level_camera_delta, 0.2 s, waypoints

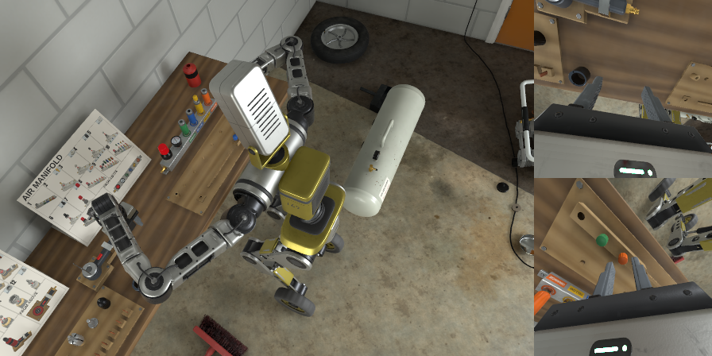R -270 1353 1045, 0 100 0, 51 1 -86, 30. L -606 1277 557, 0 100 0, 46 0 89, 70. Base. Camera 2234, -10 86 50, 99 12 0

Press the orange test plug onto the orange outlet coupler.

R500508500 B500500500
